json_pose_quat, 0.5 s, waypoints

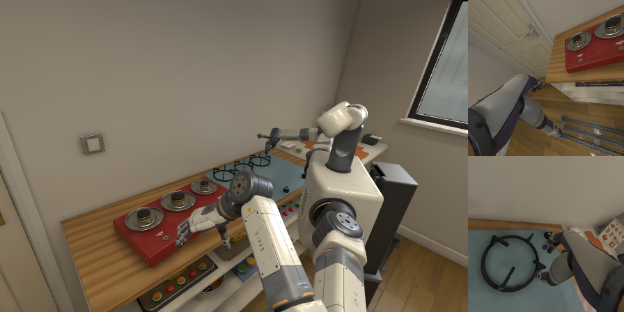R 313 -811 88, 2 -11 -99, 19 -98 11, 51, tips 15 14 124, 24 80 125, 6 79 125, -10 40 66, -21 39 59. L 400 301 291, 0 0 -100, -100 0 0, 96, tips 15 12 123, 21 -106 124, 4 -106 125, -13 -107 122, -28 -104 102. Base. Camera 255 729 754, 18 -89 -42, -97 -22 6
{"right": {"position": [0.313, -0.811, 0.088], "rotation": [0.054, 0.994, 0.094, 0.005], "gripper": 0.051, "thumb": [0.015, 0.014, 0.124], "index": [0.024, 0.080, 0.125], "middle": [0.006, 0.079, 0.125], "ring": [-0.010, 0.040, 0.066], "little": [-0.021, 0.039, 0.059]}, "left": {"position": [0.400, 0.301, 0.291], "rotation": [0.000, 0.708, -0.706, 0.000], "gripper": 0.096, "thumb": [0.015, 0.012, 0.123], "index": [0.021, -0.106, 0.124], "middle": [0.004, -0.106, 0.125], "ring": [-0.013, -0.107, 0.122], "little": [-0.028, -0.104, 0.102]}, "base": [0.000, 0.000, 0.000]}

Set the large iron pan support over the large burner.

{"right": {"position": [0.313, -0.810, 0.065], "rotation": [0.055, 0.994, 0.089, 0.004], "gripper": 0.040, "thumb": [0.015, 0.019, 0.124], "index": [0.024, 0.075, 0.125], "middle": [0.006, 0.074, 0.125], "ring": [-0.010, 0.040, 0.065]}, "left": {"position": [0.399, 0.301, 0.291]}}
